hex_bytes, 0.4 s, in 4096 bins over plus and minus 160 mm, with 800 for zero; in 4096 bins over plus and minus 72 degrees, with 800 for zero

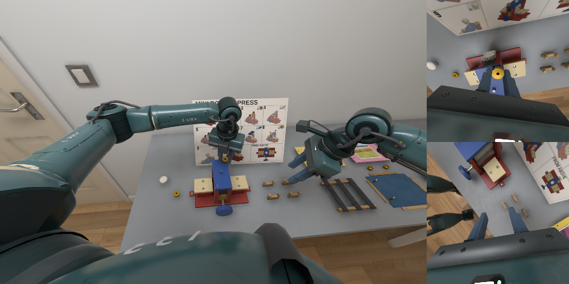R 238 385 270, -33 94 12, 32 -1 95, 46. L 44 447 372, 1 100 0, 94 -1 -34, 24. Base. Camera 599, 0 70 72, 100 0 0

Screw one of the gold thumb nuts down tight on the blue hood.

8008008008008008009448018008007FA7F6D89FFF800800800
